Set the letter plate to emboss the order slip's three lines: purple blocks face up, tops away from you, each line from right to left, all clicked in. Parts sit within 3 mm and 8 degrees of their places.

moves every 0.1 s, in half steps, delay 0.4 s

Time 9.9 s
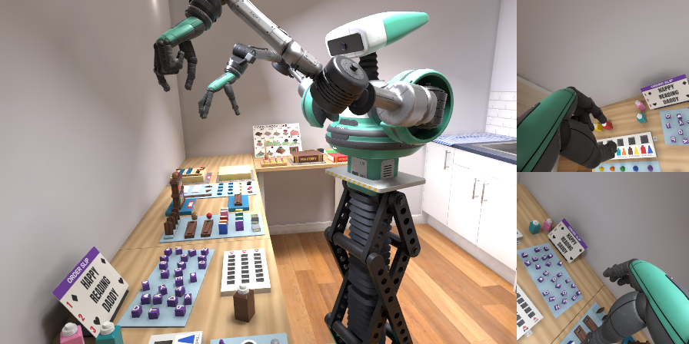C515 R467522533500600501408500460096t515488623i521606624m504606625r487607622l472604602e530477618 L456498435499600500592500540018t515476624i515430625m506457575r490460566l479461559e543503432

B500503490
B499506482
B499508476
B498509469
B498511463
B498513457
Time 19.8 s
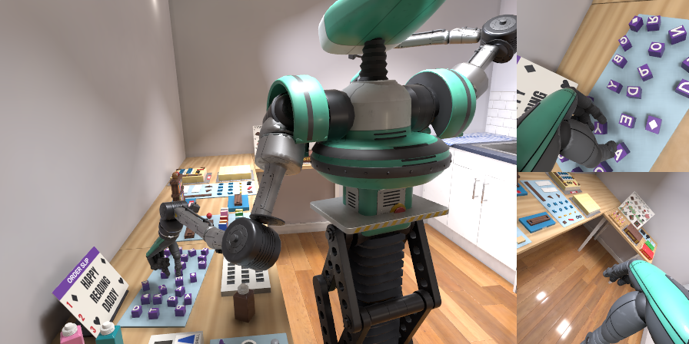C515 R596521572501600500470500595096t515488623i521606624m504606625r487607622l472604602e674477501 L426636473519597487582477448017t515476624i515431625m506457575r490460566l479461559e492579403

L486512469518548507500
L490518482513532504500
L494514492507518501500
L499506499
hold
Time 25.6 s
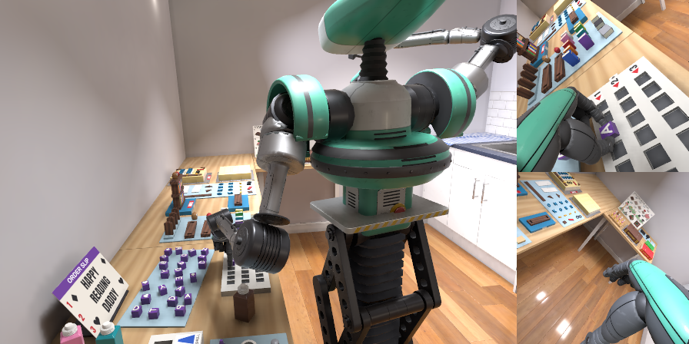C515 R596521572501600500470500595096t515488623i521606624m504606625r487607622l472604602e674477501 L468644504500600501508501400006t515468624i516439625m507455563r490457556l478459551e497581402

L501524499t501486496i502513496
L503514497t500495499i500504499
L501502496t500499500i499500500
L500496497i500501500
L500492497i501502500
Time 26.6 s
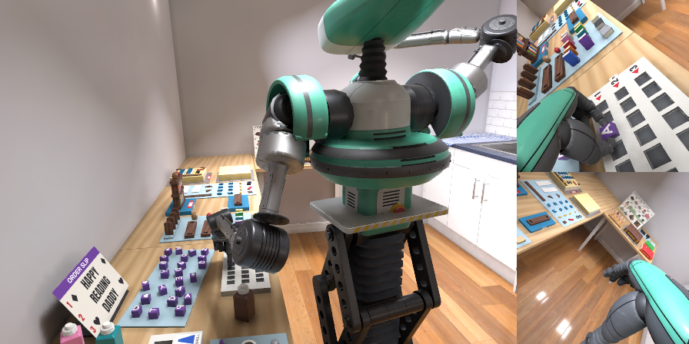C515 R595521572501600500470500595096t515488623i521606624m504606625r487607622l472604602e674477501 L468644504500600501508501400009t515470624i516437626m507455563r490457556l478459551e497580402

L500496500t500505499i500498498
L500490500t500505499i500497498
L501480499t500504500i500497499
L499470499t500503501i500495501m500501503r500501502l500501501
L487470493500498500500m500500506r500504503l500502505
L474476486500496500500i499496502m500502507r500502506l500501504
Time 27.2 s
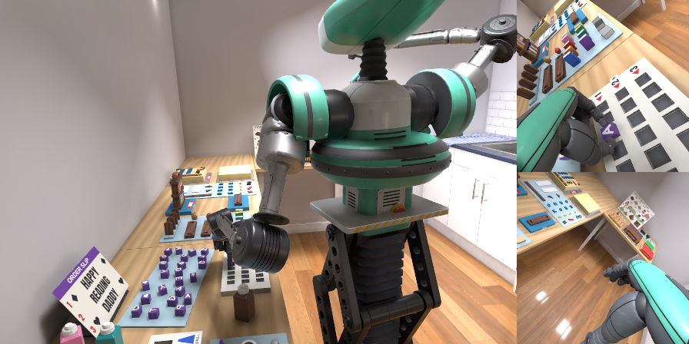C515 R596521572501600500470500595096t515488623i521606624m504606625r487607622l472604602e674477501 L468643504500600501508501400011t516472623i516437624m507455563r490457556l478459551e497580402

L457488472500494500500i499498501m500501507r500501504l500501503
L440496461500492500500m499500505r500500503l501501503
L426500453500488500500m500500502r500499504
L417500450500488500500m500499502l501501503e486484486
L422500451500488500500r500499503
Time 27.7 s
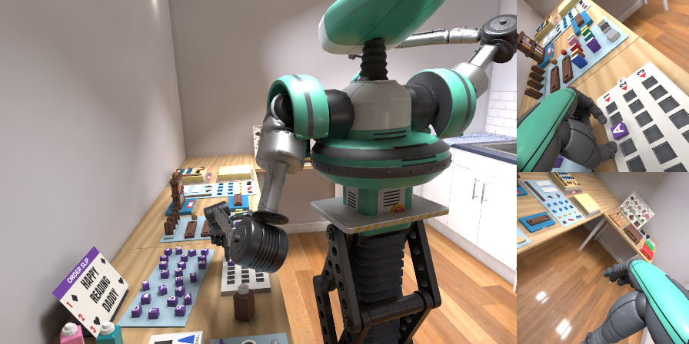C515 R596521572501600500470500595096t515488623i521606624m504606625r487607622l472604602e674477501 L465637502500600501509501400018t515476624i516431625m507456568r490460559l478460554e496579400

L432504458499490501500r500500502l500500502
L452512469499492501500
L469520481r500501501l500499501
L484516490500498500500
L494506497
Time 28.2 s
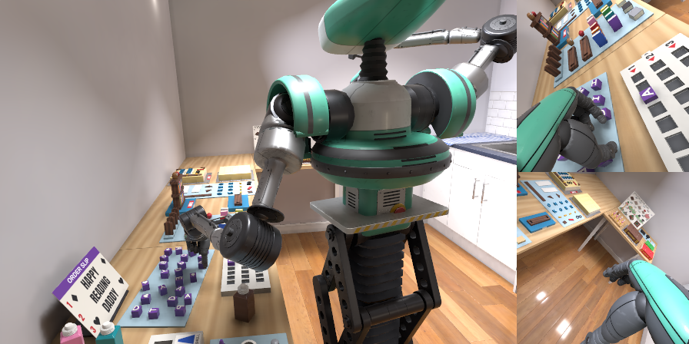C515 R596521572501600500470500595096t515488623i521606624m504606625r487607622l472604602e674477501 L447637491500600501518501402018t515477624i515430626m507457573r490459564l479462558e492574396

hold
hold
hold
L500510500
L501520501
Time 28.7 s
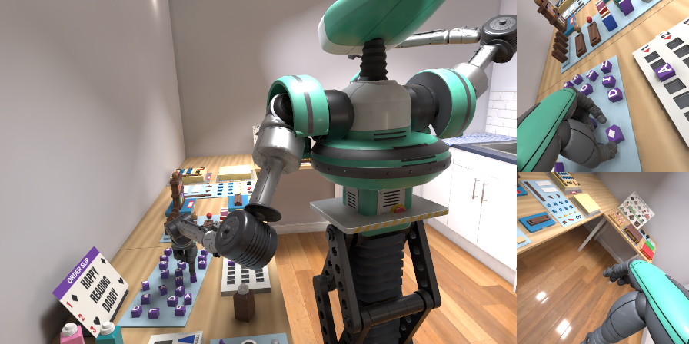C515 R596521572501600500470500595096t515488623i521606624m504606625r487607622l472604602e674477500 L439640486499600501522501402019t515477624i515430626m507456574r490460566l479461560e491573396

L501524501500498500500
L500522500t500497500i500504500
L501514499t500495500i500506500
hold
L500500500t499496500i500506500
Lt499496500i500505500
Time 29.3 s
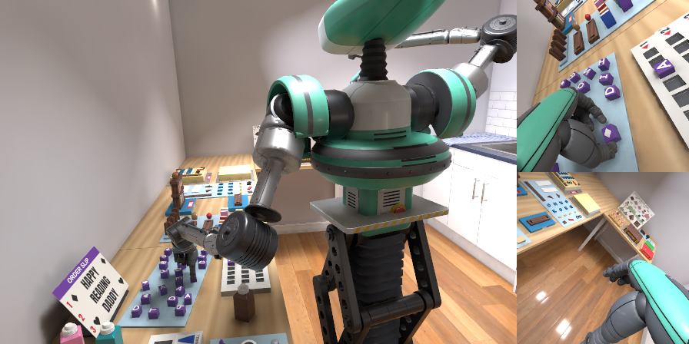C515 R596521572501600500470500595096t515488623i521606624m504606625r487607622l472604602e674477500 L439644486500600500523501403018t515476624i515430626m507456574r490460566l479461560e491574397

Lt500498499i500504499
Lt501494498i501507497m500500499r500500498l500500499
Lt501489497i502511496m500500497r500500497l501500497
L500496500
L500480500t501488497m500500497r500500497
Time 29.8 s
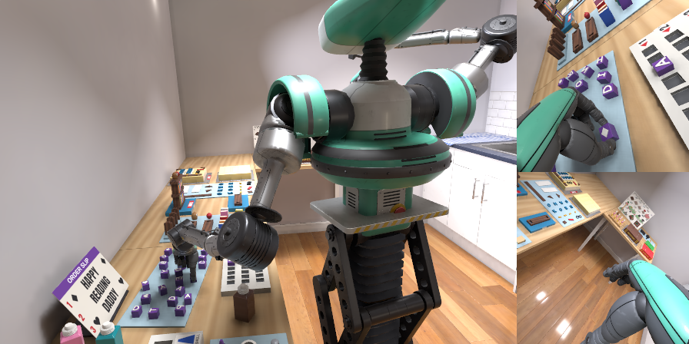C515 R596521572501600500470500595096t515488623i521606624m504606625r487607622l472604602e674477501 L439645486499600501523501403011t515472625i515436626m507456574r490460566l479461560e491575397

L501464501500498500500m500500497r500500497l501500498
L509456508500488500500m500500497l500500498
L519460518499476499500m500500497r500500497l500500498
L534470536499456499500m500500497r500500497l500500498
L547482552500436500500
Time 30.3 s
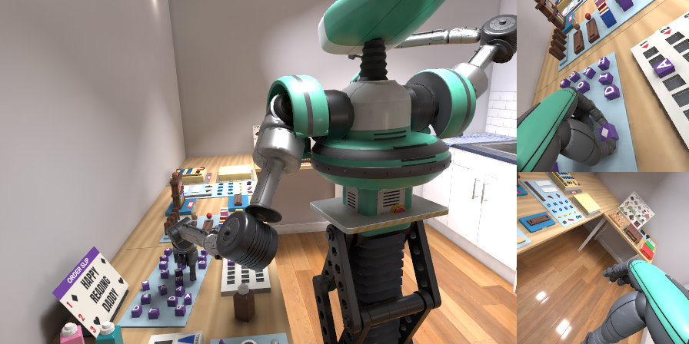C515 R596521572501600500470500595096t515488623i521606624m504606625r487607622l472604602e674477501 L439641486499600501523501403010t515471624i516437625m507456570r490460562l479461556e491574396

L557492564499420501500m500500497r500499497l500499498e600566572
L562496571499410501500e579554583
L563498576500406500500m500500497l500499498e550544589
L564500574500408500500e524536596
L560506567499416501500m500499498r499499499l500499499e502530595
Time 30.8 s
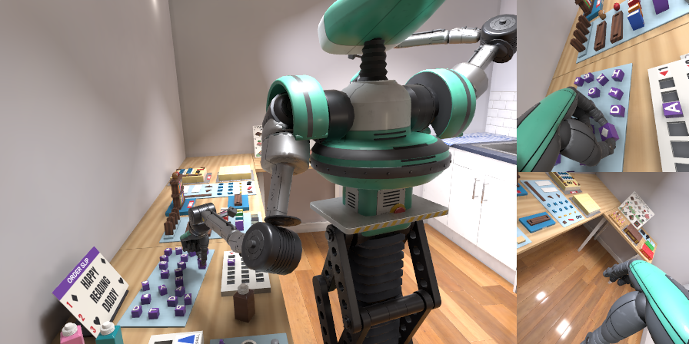C515 R595521572501600500470500595096t515488623i521606624m504606625r487607622l472604602e674477501 L447635494500600500557500418010t515471624i516437625m507456566r491460559l479461554e503581401

L550512557499426501500e488522589
L537520542499446501500e482512569
L526522528500464500500t502489497r500498499e484506548
L513514513500482500500e490502524
L503506503
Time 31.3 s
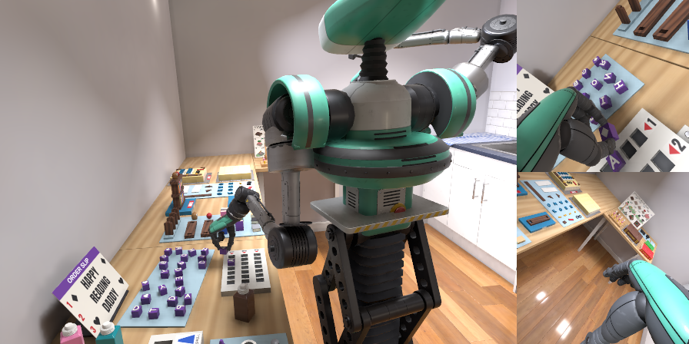C515 R596521572501600500470500595096t515488623i521606624m504606625r487607622l472604602e674477501 L463635512500600501599500484010t515471624i516437625m507455563r490459556l478459551e515592423

hold
hold
L499508501e491498497
L499516501e484498496
L499518501e480498495
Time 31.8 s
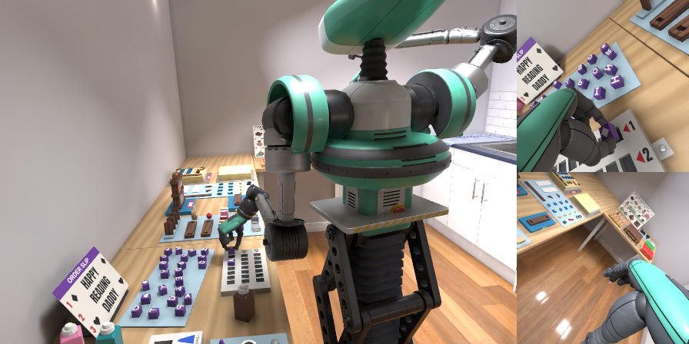C515 R596521572501600500470500595096t515488623i521606624m504606625r487607622l472604602e674477501 L467639517499600501600501507010t516471624i515437625m507455562r490457556l478459551e512594434

L500514500e480498495
L499510499e482498496
L499508499e484498496
L500506500e490498499
hold
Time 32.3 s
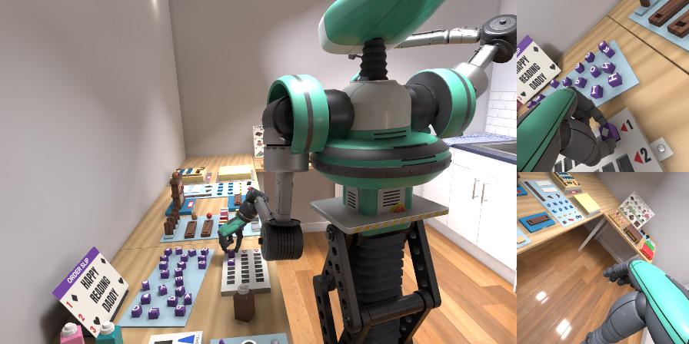C515 R596521572501600500470500595096t515488623i521606624m504606625r487607622l472604602e674477501 L467642517499600501600501506010t516471624i515437625m507455562r490457556l478459551e509594434

hold
hold
L500502500t501486496i502513496m500500501r500500501
L500506500t502477492i504522492e486498497
L500512500t503471489i505528488e477498497
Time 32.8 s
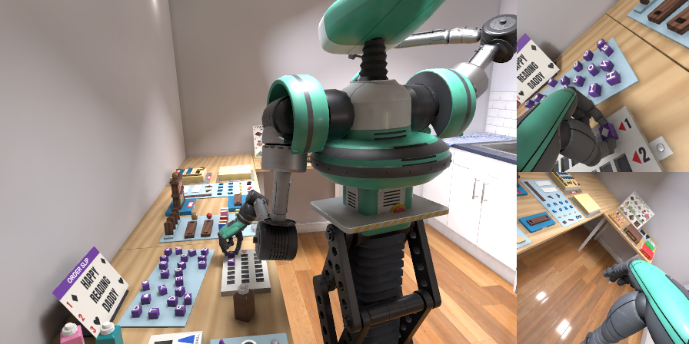C515 R596521572501600500470500595096t515488623i521606624m504606625r487607622l472604602e674477501 L467644517499600501600501506010t516471624i516437625m507455562r490457556l478459551e506593433

L499518499e480498497
L499522499t503471489e490498499
L499524499r500500499
L500524497t503473489
L500522497t502479493i504520492
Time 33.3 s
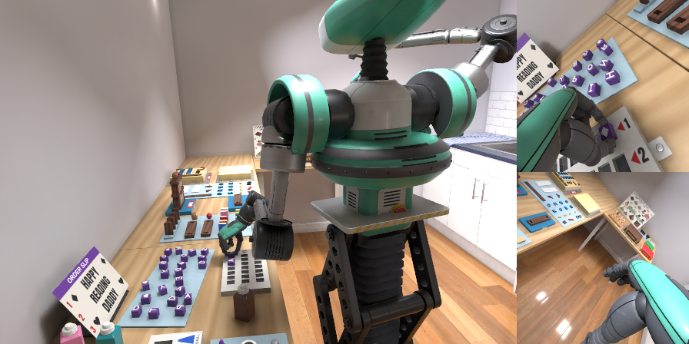C515 R596521572501600500470500595096t515488623i521606624m504606625r487607622l472604602e674477501 L467645517499600501600501506009t515471624i516438625m507455563r490457556l478459551e503593433

L499512499t501493498i501507498r500500501
L500502497t500501500i500499500
L499494499
L499490499
Lt500499500i500499500m499502511r500503509l501502508
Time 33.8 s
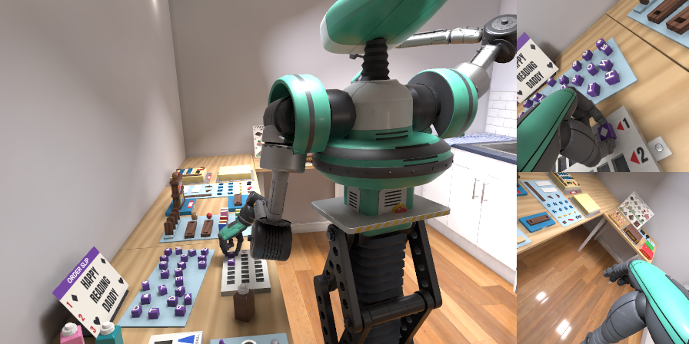C515 R596521572501600500470500595096t515488623i521606624m504606625r487607622l472604602e674477501 L467645517499600502600501506009t515471624i516438625m507455563r490457556l478459551e502592433

L501494499t500494499i500504499m499502510r500503508
Lt501489498i501508498m500501505r500501504l501501504
Lt501487497i502512497m500500497r500500497l500500498
Lt500491498i501508498m500500498r500500498l500500498
L500496500t500498499i500502499m500500501r500501501l500500501
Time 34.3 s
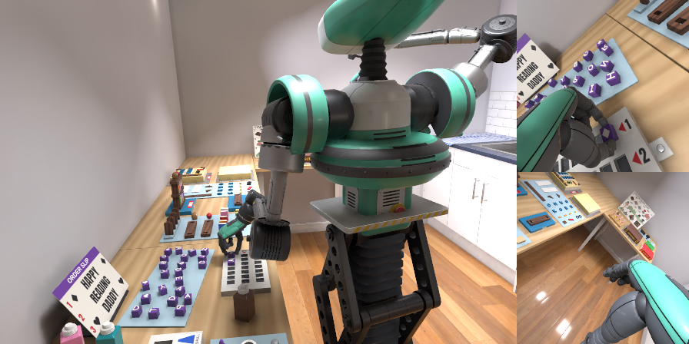C515 R596521572501600500470500595096t515488623i521606624m504606625r487607622l472604602e674477501 L467643517499600501600501506012t515474624i516436625m506457568r490459561l479460555e502593433

L500492500t500502500i500499500r500500502
L500480500t500502500i500498500m500500502r500500502
L499470501t500503500i500497500
L492472503500490500500t500504500i499495500m500500502r500500501l500500501
L482478507500478500500i499495500r500500502e496502530
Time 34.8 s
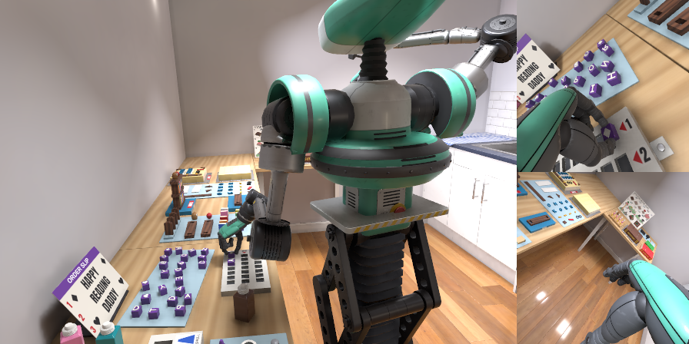C515 R596521572501600500470500595096t515488623i521606624m504606625r487607622l472604602e674477501 L467642517499600501600501506010t515472624i516437625m507457571r490460563l479461557e502592433

L470490513499460499500m500500502l500500501e482500553
L459496519500444500500t500501501l500500501e485498575
L449498523500432500500m500499501e497496595
L444498526500424500500i500499500e501488607
L441500526500420500500e494476615
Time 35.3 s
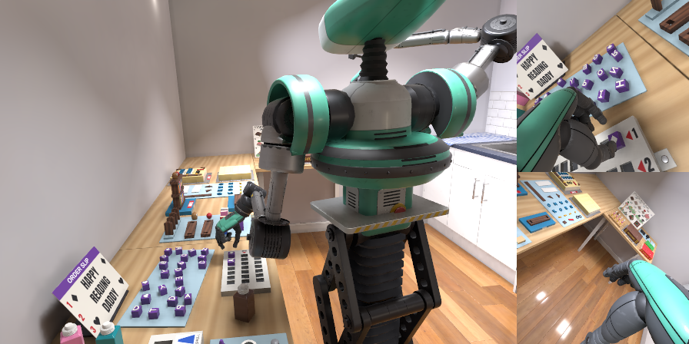C515 R596521572501600500470500595096t515488623i521606624m504606625r487607622l472604602e674477501 L464637518499600501598500522017t515476624i515431625m507457573r490460565l479461559e501593438

L442498525499420501500
L448498522499428501500
L455502520500438500500
L468512513500454500500
L479520507500470500500
